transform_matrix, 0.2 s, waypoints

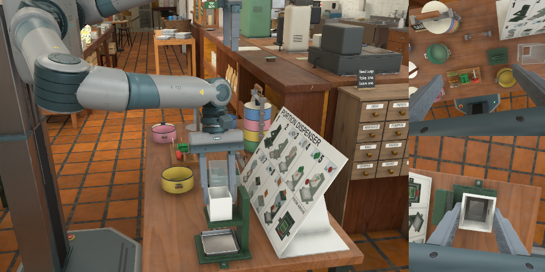R 542 -586 152, 1 -26 -97, -100 -1 -1, 53. L 663 -103 458, 0 0 -100, 0 -100 0, 128. Base. Camera 418 -1348 624, 11 92 -37, 99 -12 -2
right matrix: 0.009 -1.000 0.008 0.542 -0.966 -0.011 -0.257 -0.586 0.257 -0.006 -0.966 0.152; gripper: 0.053
left matrix: 1.000 0.001 -0.003 0.663 0.001 -1.000 0.002 -0.103 -0.003 -0.002 -1.000 0.458; gripper: 0.128
base: 0.000 0.000 0.000

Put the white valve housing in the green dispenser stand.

right matrix: 0.010 -1.000 0.004 0.543 -0.967 -0.011 -0.253 -0.586 0.253 -0.001 -0.967 0.152; gripper: 0.044
left matrix: 1.000 0.001 -0.002 0.663 0.001 -1.000 0.002 -0.103 -0.002 -0.002 -1.000 0.458
